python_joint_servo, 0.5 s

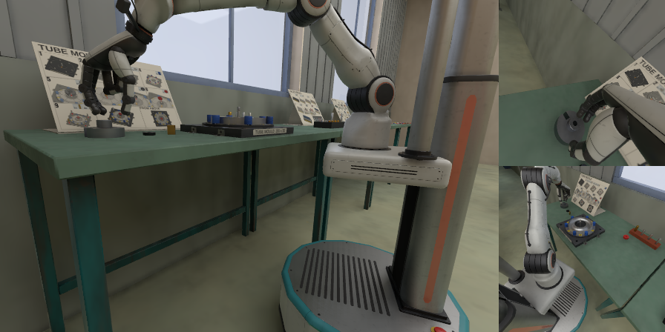R joints -36 40 62 -34 52 20, 725 446 897, -1 0 -100, 98 21 -1, 55, tips 22 28 176, 33 104 178, 9 105 177, -14 57 94, -30 56 84. Torso joints 378. Base. Camera 161 920 888, 33 -92 -21, -94 -34 3
arm.servo_j([-0.632, 0.706, 1.085, -0.589, 0.911, 0.352])
arm.gripper.move(0.055)
arm.move_thumb(0.022, 0.028, 0.176)
arm.move_index(0.033, 0.104, 0.178)
arm.move_middle(0.009, 0.105, 0.177)
arm.move_ring(-0.014, 0.057, 0.094)
arm.move_little(-0.030, 0.056, 0.084)
torso.move(0.378)
base.move(0.000, 0.000, 0.000)

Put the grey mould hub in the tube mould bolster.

arm.servo_j([-0.630, 0.699, 1.100, -0.587, 0.892, 0.366])
arm.move_thumb(0.022, 0.028, 0.177)
arm.move_middle(0.009, 0.105, 0.178)
arm.move_ring(-0.014, 0.057, 0.093)
arm.move_little(-0.029, 0.056, 0.084)
